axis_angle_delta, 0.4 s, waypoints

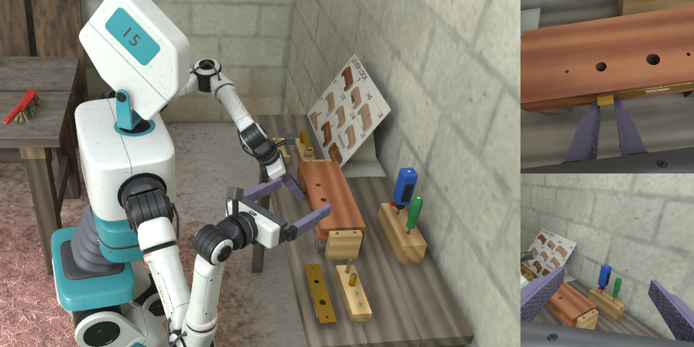R 352 -387 1181, 91 41 -7, 41 -91 6, 128. L 547 -41 889, 58 -14 -80, -23 -97 0, 22. Base. Camera -142 -1247 1944, 34 74 -58, 93 -37 7

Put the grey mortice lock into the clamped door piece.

right position: 0.1 -0.1 0.0
left position: 0.1 0.0 0.1; gripper: 3.8
base: 0.0 0.0 0.0
